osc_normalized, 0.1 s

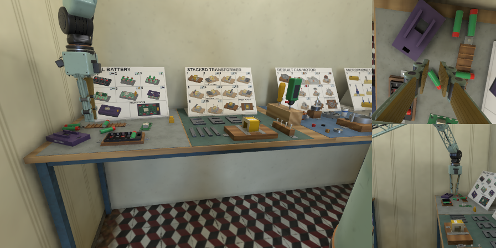R 693 651 83, -2 2 -100, 100 -2 -2, 25. Base. Camera -56 375 294, 93 -16 -33, -16 -99 1

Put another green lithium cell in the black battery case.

[0.066, 0.130, -0.007, 0.009, -0.003, 0.007, 0.71, 0.000, 0.000, 0.000]
